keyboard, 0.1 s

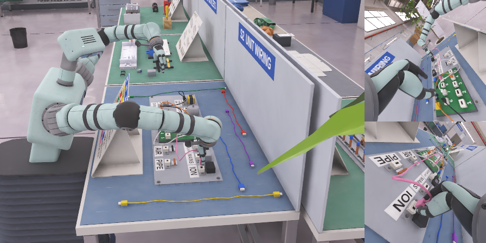R 62 811 1413, 0 100 0, -9 0 100, 7, tips 13 27 105, 13 55 106, 6 38 55. L -107 603 1875, 7 98 -20, -43 21 88, 20, tips 13 -17 105, 13 -62 105, 5 -37 63. Base. Camera 1660, -1 42 91, 100 2 0

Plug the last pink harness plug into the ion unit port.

R> f1 l2 x7
